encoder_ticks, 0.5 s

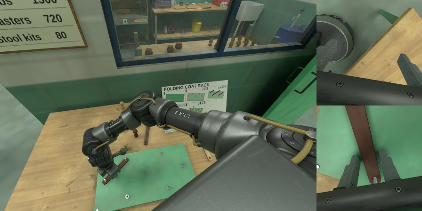R joints 69 -8 -111 72 -66 -14 62, 435 34 32, 0 1 -100, -94 -33 -1, 36. L joints 93 74 -122 125 -65 -16 -125, 331 450 163, 0 0 -100, 99 13 0, 110. Torso joints 892. Base. Camera 118 -42 768, 59 -36 -72, -52 -85 0
2833,1961,782,2871,1300,1883,2749,36,3110,2887,657,3473,1305,1871,626,110,892,0,0,2048

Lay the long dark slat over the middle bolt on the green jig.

2899,2013,814,2972,1251,1909,2734,44,3110,2886,658,3474,1304,1870,629,110,892,0,0,2048
